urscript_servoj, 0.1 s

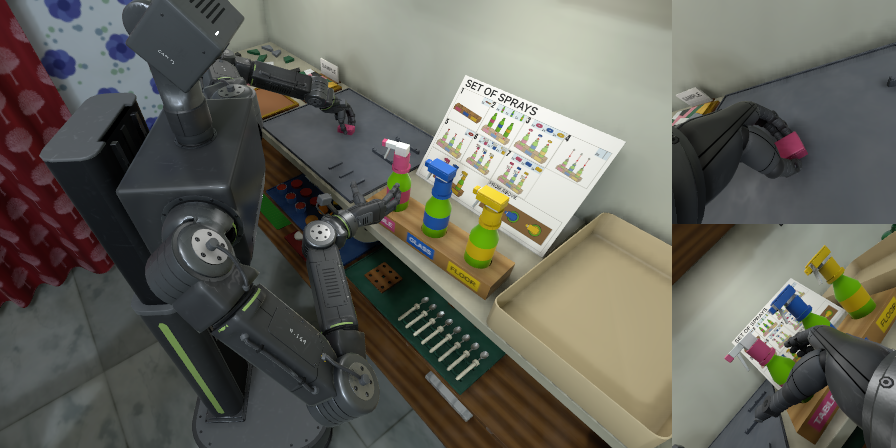R joints 44 24 -90 131 142 61 -13, 367 132 984, 20 98 0, 98 -20 0, 81, tips 13 -11 103, 18 89 104, 3 89 105, -10 90 102, -23 85 87. L joints 92 115 -115 108 44 -41 86, 324 613 846, 23 -12 -97, -45 -89 0, 32, tips 13 -16 104, 20 -60 105, 6 -60 105, -8 -33 55, -18 -33 50. Torso joints 683. Base. Camera 285 -564 1569, -1 70 -71, 100 -2 -4
servoj([0.7721, 0.4264, -1.5696, 2.2801, 2.4807, 1.0563, -0.2347]) # right
rq_move(0) # right
set_thumb([0.013, -0.011, 0.103]) # right
set_index([0.018, 0.089, 0.104]) # right
set_middle([0.003, 0.089, 0.105]) # right
set_ring([-0.010, 0.090, 0.102]) # right
set_little([-0.023, 0.085, 0.087]) # right
servoj([1.6013, 2.0131, -2.0104, 1.8928, 0.7703, -0.7239, 1.4980]) # left
rq_move(154) # left
set_thumb([0.013, -0.016, 0.104]) # left
set_index([0.020, -0.060, 0.105]) # left
set_middle([0.006, -0.060, 0.105]) # left
set_ring([-0.008, -0.033, 0.055]) # left
set_little([-0.018, -0.033, 0.050]) # left
set_torso([0.683])
set_base([0.000, 0.000, 0.0000])

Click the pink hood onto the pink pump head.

set_index([0.018, 0.091, 0.104]) # right
set_little([-0.023, 0.087, 0.086]) # right
rq_move(177) # left
set_thumb([0.013, -0.020, 0.104]) # left
set_index([0.020, -0.056, 0.105]) # left
set_middle([0.006, -0.055, 0.105]) # left
set_ring([-0.008, -0.034, 0.055]) # left
set_little([-0.018, -0.033, 0.049]) # left
set_base([0.000, 0.000, -0.0002])
